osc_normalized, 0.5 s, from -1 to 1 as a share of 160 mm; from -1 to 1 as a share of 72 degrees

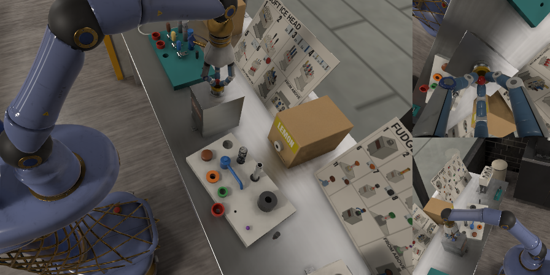R 594 98 219, 1 0 -100, 98 17 1, 15, tips 0 -15 147, 14 8 147, -13 8 147. Camera 343 -461 847, 19 50 -84, 94 -34 1

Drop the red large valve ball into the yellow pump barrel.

[-0.001, -0.001, 0.003, 0.000, 0.000, -0.014, 0.52, 0.000, -0.082, 0.000, 0.070, 0.039, 0.000, -0.069, 0.040, 0.001]
